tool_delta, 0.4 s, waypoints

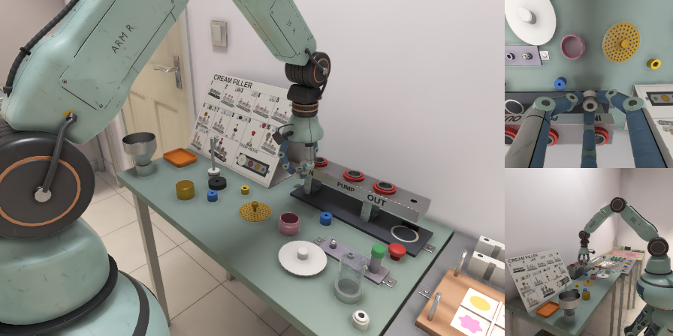R 120 390 709, 1 100 0, -24 0 97, 23, tips 0 -17 146, 18 11 146, -17 10 146. Base. Camera 519, 0 48 88, 100 0 0

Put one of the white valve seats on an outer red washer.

R432554473499500500485t500508497i490493495m509495496 B500500500
